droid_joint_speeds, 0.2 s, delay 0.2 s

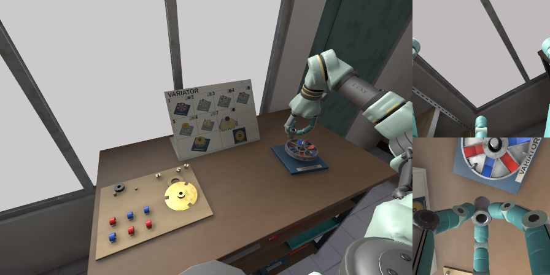R joints 79 82 -60 88 -144 126 -9, 421 -602 178, 15 -10 -98, -84 52 -18, 18, tips 0 -17 146, 15 9 146, -14 8 146. L joints 17 62 48 142 -132 93 -94, 398 390 413, 98 -20 -7, -21 -98 -5, 142, tips 0 82 147, 71 -41 147, -71 -41 147. Torso joints 356. Base. Head -30 36. Camera 99 -44 547, 70 -40 -59, -50 -87 0

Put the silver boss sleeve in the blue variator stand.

[0.49, -0.16, -0.68, -0.81, 0.09, -0.08, -0.16, 0.98, 0.000, 0.000, 0.000, 0.000, 0.000, 0.000, 0.000, 0.000, 0.000, -0.02, 0.02, 0.02, 0.00, 0.02, -0.02, 0.02, 0.00, 0.000, 0.000, 0.000, 0.000, 0.000, 0.000, 0.000, 0.000, 0.000, -0.003, 0.000, 0.000, 0.00, 0.00, 0.00]
